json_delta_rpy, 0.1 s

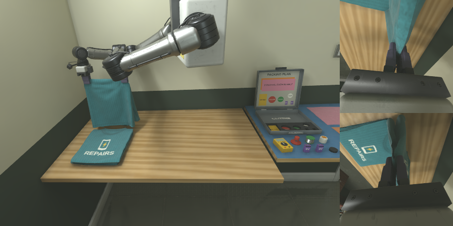R 633 -234 1137, 0 0 -100, -21 -98 0, 7. L 401 -185 1138, 0 0 -100, -21 -98 -1, 6. Base. Camera 268 1004 1497, -10 -88 -46, -99 14 -6

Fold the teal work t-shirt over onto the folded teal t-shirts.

{"right": {"grip": 0.04}, "left": {"grip": 0.05}}
